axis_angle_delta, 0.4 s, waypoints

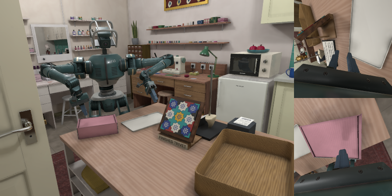R 539 -148 126, -4 24 -97, 15 -96 -24, 0. L 470 323 149, 65 24 -72, -73 -8 -68, 26. Base. Camera 1741 23 557, -94 18 -29, 20 98 -4

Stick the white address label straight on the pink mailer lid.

right position: 0.0 0.0 0.0
left position: 0.0 0.0 0.0
base: -5.1 6.6 -1.6
